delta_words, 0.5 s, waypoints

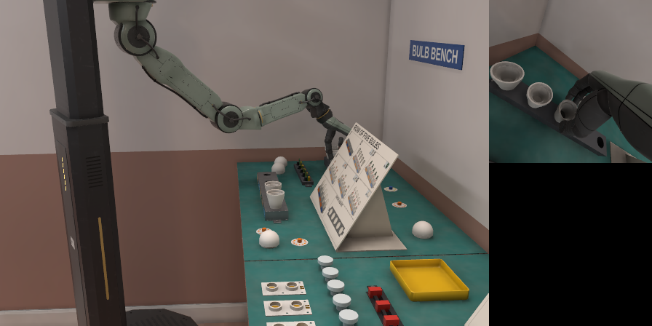R 366 507 1851, 0 100 0, 100 0 4, 49, tips 19 22 149, 31 89 150, 8 90 150, -14 50 69. Base. Camera 593, 0 28 96, 100 2 0

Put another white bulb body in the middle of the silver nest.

R left 35 up 44 near 29 tipaway 0 close 15t501513498i499494500m500494499r500500499 B500500500
